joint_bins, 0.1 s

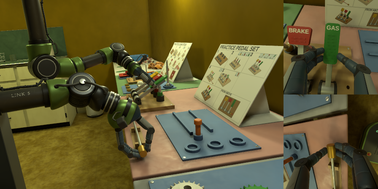R joints -29 -19 107 -38 -36 -141, 451 -93 21, 36 -4 -93, -92 -16 -35, 15, tips 0 -15 144, 12 17 146, -12 17 146. L joints 40 -8 108 54 -87 46, 497 393 101, 68 15 -71, 18 -98 -3, 29, tips 0 23 144, 12 -24 146, -12 -24 146. Torso joints 643. Base. Camera 492 -644 325, -5 97 -25, 100 3 -8

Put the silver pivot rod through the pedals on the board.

124 130 132 129 121 128 1 128 128 128 128 128 128 128 128 128 128 128 130 128 127 129 60 128 131 129 128 125 128 128 125 128 128 128 128 128
